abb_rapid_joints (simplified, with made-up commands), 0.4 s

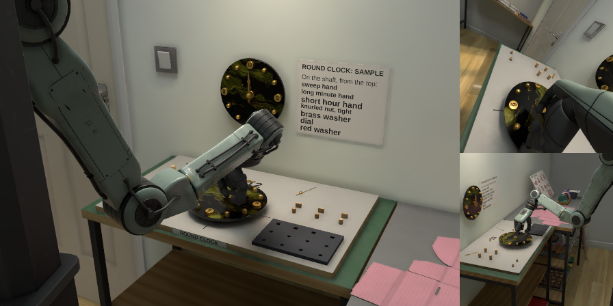R joints 37 16 92 37 -99 -72, 542 -196 917, 0 0 -100, 73 68 0, 8, tips 22 37 128, 23 76 131, 8 53 89, -13 49 79. Torso joints 741. Base. Camera -572 -467 1517, 90 22 -38, 23 -97 -2
MoveAbsJ [37.2,16.0,92.3,36.8,-98.8,-71.6], v10, fine, tool0;
g_MoveTo 8.0;
Set_thumb [22.2,37.3,128.4];
Set_index [23.4,76.0,131.0];
Set_middle [8.4,52.8,89.0];
Set_ring [-13.2,48.5,79.4];
Set_torso [741.5];
Set_base [0.0,0.0,0.0];

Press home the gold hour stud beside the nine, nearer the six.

MoveAbsJ [32.0,18.9,87.6,38.5,-103.9,-80.8], v150, fine, tool0;
Set_thumb [22.2,36.9,128.5];
Set_index [23.5,75.7,131.0];
Set_middle [8.4,52.8,88.3];
Set_ring [-13.2,48.7,78.8];
